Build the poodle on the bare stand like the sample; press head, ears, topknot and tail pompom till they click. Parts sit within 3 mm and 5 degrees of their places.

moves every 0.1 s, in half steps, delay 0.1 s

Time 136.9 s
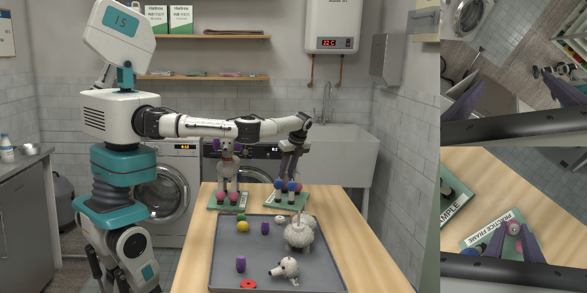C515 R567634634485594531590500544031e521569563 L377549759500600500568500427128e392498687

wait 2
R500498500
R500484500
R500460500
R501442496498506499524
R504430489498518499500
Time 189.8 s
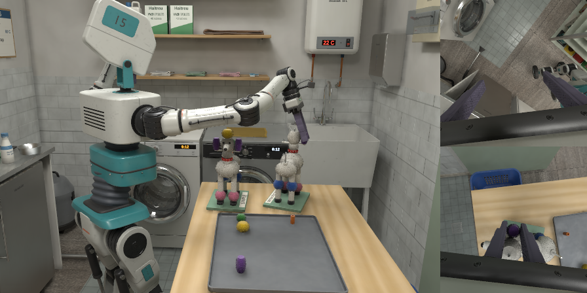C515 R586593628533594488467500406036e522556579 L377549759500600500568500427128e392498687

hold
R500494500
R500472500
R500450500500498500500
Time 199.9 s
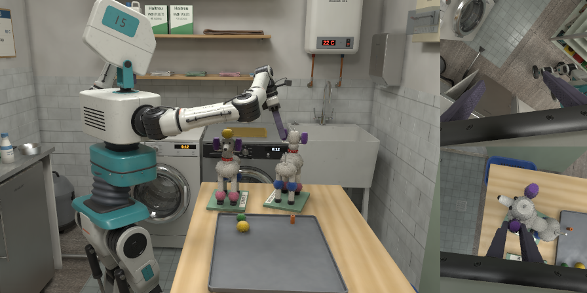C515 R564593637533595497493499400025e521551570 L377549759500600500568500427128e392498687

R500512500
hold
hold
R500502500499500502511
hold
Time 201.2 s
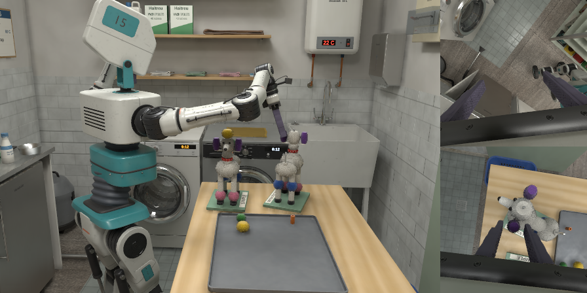C515 R564586637532595497495499400068e520548572 L378549759500600500568500427128e392498687

R513456500501464503500
R520484498499448502500
R524498497499442502500
R522502496499440502500
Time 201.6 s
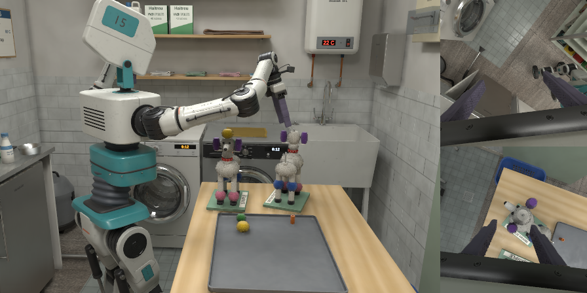C515 R567578636530595507525499403073e520547569 L377549759500600500568500427128e392498687

R521502498499438502500
R520500496499438502500
R520500496499440502500
R520502496499442502500
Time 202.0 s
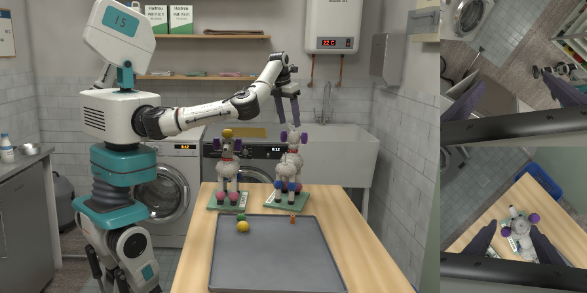C515 R572579636522596519565500424073e520549567 L377549759500600500568500427128e392498687

R518502497499446502500
R513502498497452501500
R509504497498464499500
R504508499500476500500
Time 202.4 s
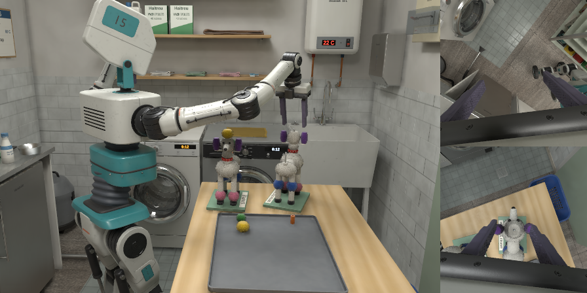C515 R575579635512596525589501454073e520549571 L377549759500600500568500427128e392498687

R503514499500488500500
R501520498
R500520500
R500516500
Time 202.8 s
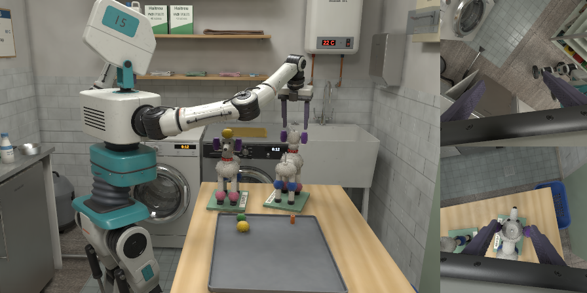C515 R575582635510596525592501461073e521550570 L377549759500600500568500427128e392498687

R500512500
R500510500
R500508500
hold
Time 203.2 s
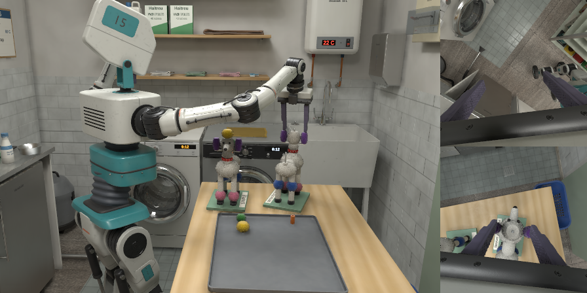C515 R575584635510596526592500461073e521551569 L377549759500600500568500427128e392498687

hold
hold
R500514500
R500518500
R501524498
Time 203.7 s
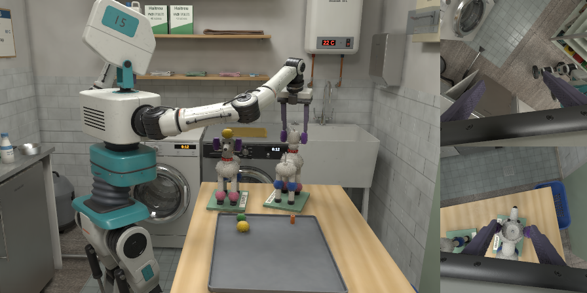C515 R575584635511596526592500461073e521551569 L377549759500600500568500427128e392498687

R503528499
R503534499
R503538499
R501544498
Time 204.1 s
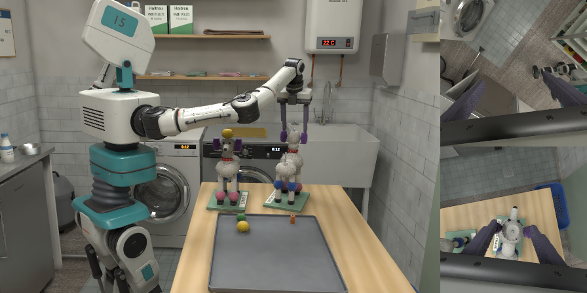C515 R575584635512596527592500461073e521552568 L377549759500600500568500427128e392498687

R503548499
R501548498
hold
hold
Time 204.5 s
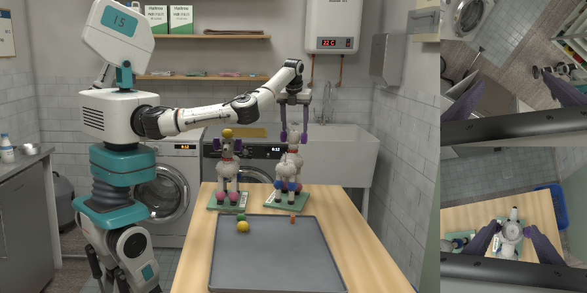C515 R575584635513595528592499461074e521552567 L377549759500600500568500427128e392498687

hold
R501524496
R501500496
R498478493497496503500
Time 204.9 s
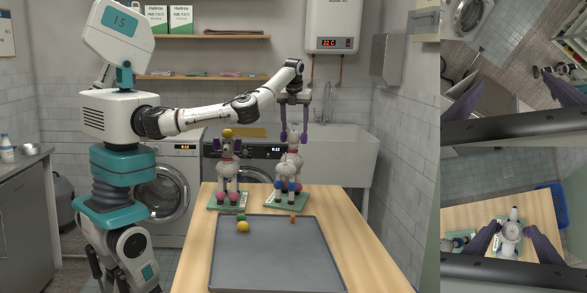C515 R575584635511596526592500461074e521552569 L377549759500600500568500427128e392498687

R491462482502492501479
R477468459504488499500e493492456
R468488435507482498500e488510419
R458510413509476499500e479530393
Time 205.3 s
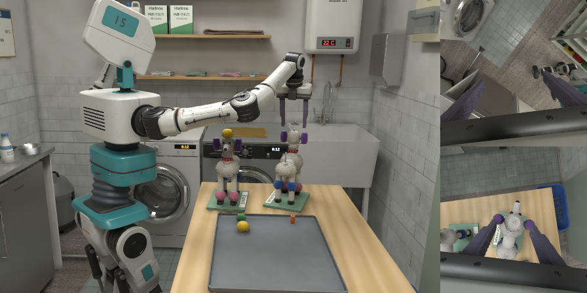C515 R571579626510595529595500470053e519551559 L377549759500600500568500427128e392498687

R447522402511472499500
R440534397510470501500
R437542401508468500500
R436554404506468502500
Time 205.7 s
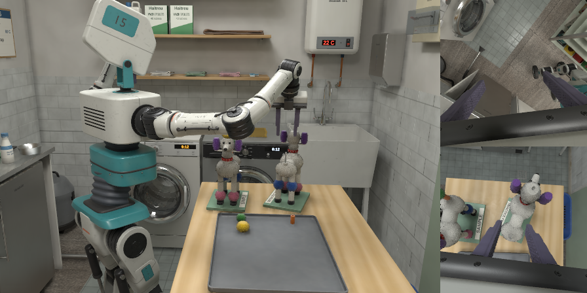C515 R559585605504593537600500491053e510560534 L377549759500600500568500427128e392498687

R434560410506468502500
R433566414506466502500
R433570414503466503500
R435572415499466502500e427524444 Le498500499
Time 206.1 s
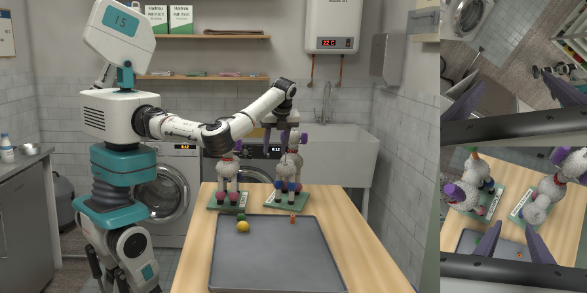C515 R545599586494591541599500516053e493566516 L377549759500600500568500427128e392498687

R434574416497466501500
R436574417497466501500
R437574413496466501500
R438576416494464498500e436512471
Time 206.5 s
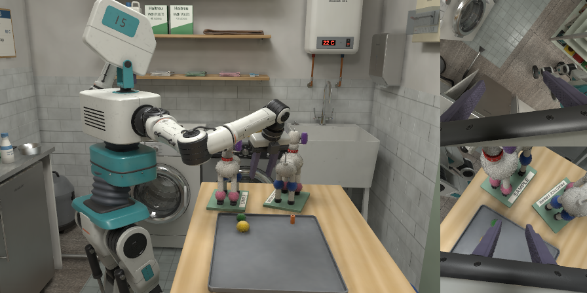C515 R530616567484592536592500540053e477570506 L377549759500600500568500427128e391498687

R442580419494464498500e438516476
R452578433494468498500
R464572449494472498500
R479560468494480498500
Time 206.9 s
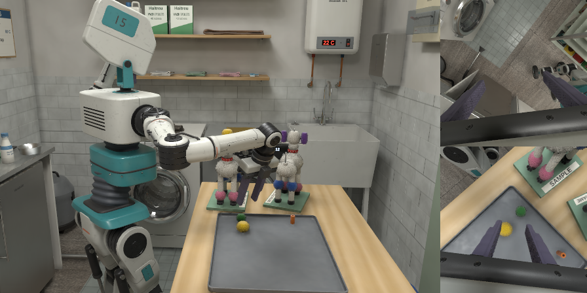C515 R520633552478593528579500561053e466572502 L377549759500600500568500427128e391498687

R490544484497486497500
R495522494
R499506497
hold
